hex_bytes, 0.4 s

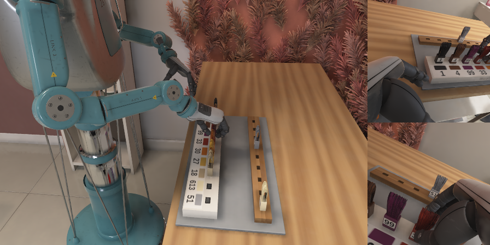R 73 545 804, 13 94 33, 98 -7 -18, 14, tips 15 32 124, 21 61 125, 4 62 125. L -44 522 1053, -24 60 -76, -96 -27 8, 96, tips 15 12 123, 21 -106 124, 4 -106 125. Base. Camera 620, -2 53 85, 100 3 0

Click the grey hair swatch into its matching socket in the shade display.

8AA8C05067DF8017F6B337FD7A78027FF863801800856800800800800800800800000800800800800800800800800800800800800
